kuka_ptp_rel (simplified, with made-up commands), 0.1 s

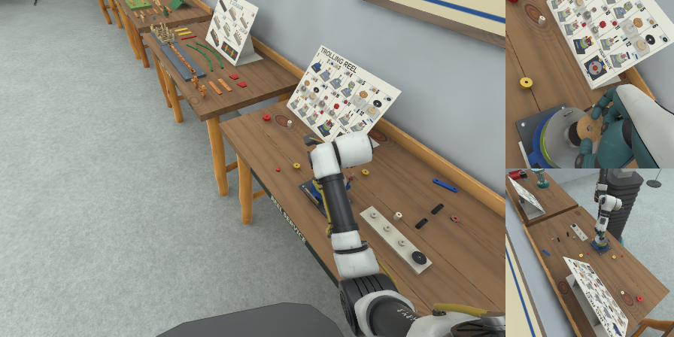R joints 16 12 100 -9 -86 33, 501 -354 979, 0 0 -100, 81 -58 0, 18, tips 17 24 107, 17 69 107, 6 45 64, -10 42 57, -22 41 52. Torso joints 456. Base. Camera 68 -18 1555, 64 -11 -76, -18 -98 0

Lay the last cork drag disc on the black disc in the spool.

PTP_REL {A1 -0.13, A2 -0.05, A3 -0.22, A4 -0.06, A5 0.34, A6 0.07}
GRIP(2.2)
